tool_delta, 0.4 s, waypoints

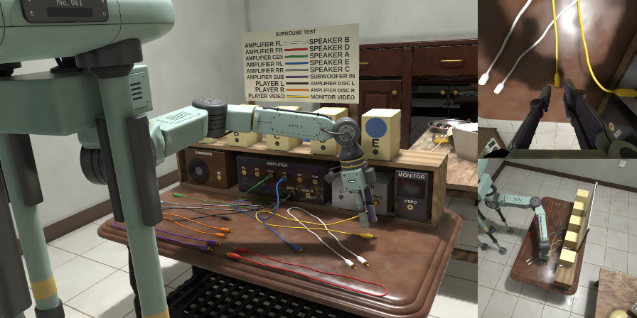R 306 505 1074, 19 98 -11, 49 0 87, 23. Base. Camera 562, -2 28 96, 100 8 0

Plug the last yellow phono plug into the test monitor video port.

R513499534500500498500 B500500500
